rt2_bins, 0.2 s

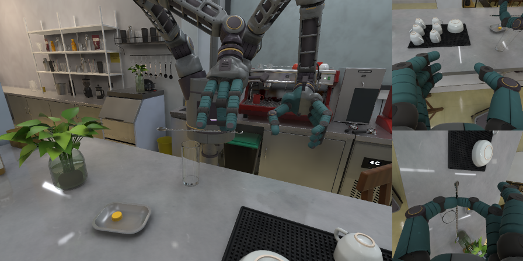R 757 123 1165, 51 -1 -86, 85 -14 51, 0, tips 0 -14 208, 37 124 232, 0 8 211, -37 125 232. L 593 373 1123, 82 -28 -50, -32 -95 0, 99, tips 0 65 232, 37 -62 235, 0 -63 235, -37 -63 235. Camera 1318 141 1362, -93 -17 -33, -19 98 1

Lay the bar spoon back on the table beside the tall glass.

0 98 128 111 121 145 136 255 128 128 128 128 128 128 128 128 128 128 128 128 128 128 128 128 128 128 128 128 128 128 128 128 128 128 128 128 128 128 128
